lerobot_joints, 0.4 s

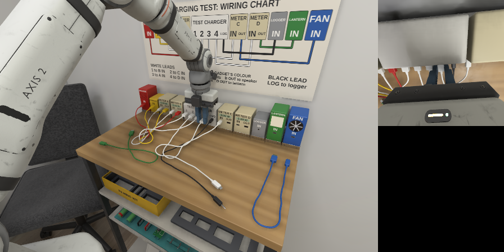R joints 43 43 84 0 49 0, 526 -431 45, 5 -4 -100, -68 -74 0, 16. Torso joints 426. Base. Camera -108 -260 398, 85 -16 -50, -21 -98 -5
{"j1.pos": 42.8, "j2.pos": 43.5, "j3.pos": 83.5, "j4.pos": 0.0, "j5.pos": 49.5, "j6.pos": -0.3, "grip.pos": 14, "t1.pos": 425.8, "forward.pos": 0.0, "left.pos": 0.0, "turn_left.pos": 0.0}

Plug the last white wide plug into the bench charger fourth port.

{"j1.pos": 43.2, "j2.pos": 43.5, "j3.pos": 83.3, "j4.pos": 0.0, "j5.pos": 49.0, "j6.pos": -0.7, "grip.pos": 0, "t1.pos": 425.8, "forward.pos": 0.0, "left.pos": -0.1, "turn_left.pos": 0.0}
